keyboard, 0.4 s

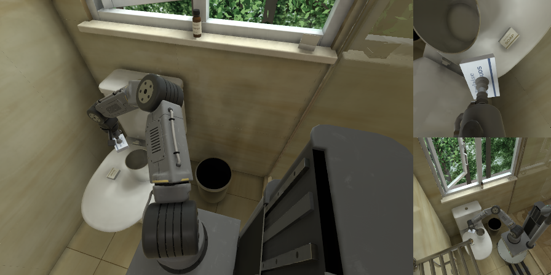R -409 692 525, 0 100 0, -83 0 -56, 0. Camera 863, 0 78 62, 100 0 0

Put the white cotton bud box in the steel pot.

> d62 r3 s47
